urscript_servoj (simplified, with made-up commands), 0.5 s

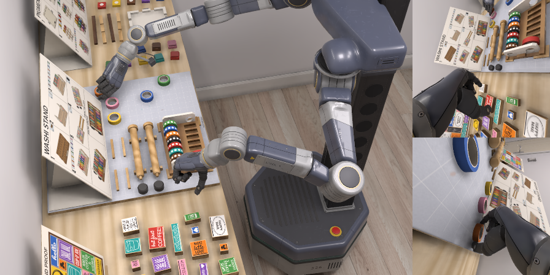R joints 20 65 -64 26 108 -39 -126, 775 -178 27, 73 -7 -68, 10 100 0, 30, tips 15 15 124, 15 77 126, 7 43 74, -10 40 66, -21 39 60. L joints 77 72 -74 97 75 -66 -33, 521 369 162, 22 26 -94, -75 66 0, 34, tips 15 -13 124, 15 -80 126, 6 -44 74, -10 -40 66, -21 -39 60. Torso joints 545. Base. Camera 567 1299 1476, -7 -64 -77, -99 13 -2
right: servoj([0.3426, 1.1360, -1.1213, 0.4588, 1.8812, -0.6783, -2.2057])
right: rq_move(176)
right: set_thumb([0.015, 0.015, 0.124])
right: set_index([0.015, 0.077, 0.126])
right: set_middle([0.007, 0.043, 0.074])
right: set_ring([-0.010, 0.040, 0.066])
right: set_little([-0.021, 0.039, 0.060])
left: servoj([1.3446, 1.2583, -1.2905, 1.6899, 1.3044, -1.1510, -0.5820])
left: rq_move(165)
left: set_thumb([0.015, -0.013, 0.124])
left: set_index([0.015, -0.080, 0.126])
left: set_middle([0.006, -0.044, 0.074])
left: set_ring([-0.010, -0.040, 0.066])
left: set_little([-0.021, -0.039, 0.060])
set_torso([0.545])
set_base([0.000, 0.000, 0.0000])

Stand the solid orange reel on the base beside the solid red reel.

right: servoj([0.3996, 1.1630, -1.1783, 0.5893, 1.8137, -0.6747, -1.9789])
right: rq_move(224)
right: set_thumb([0.016, 0.026, 0.123])
right: set_index([0.016, 0.066, 0.124])
right: set_middle([0.007, 0.043, 0.072])
right: set_ring([-0.010, 0.040, 0.064])
right: set_little([-0.021, 0.039, 0.058])
left: servoj([1.3459, 1.2580, -1.2904, 1.6911, 1.3046, -1.1511, -0.5822])
left: set_index([0.015, -0.081, 0.126])
left: set_middle([0.006, -0.043, 0.074])
set_base([0.000, 0.000, -0.0001])
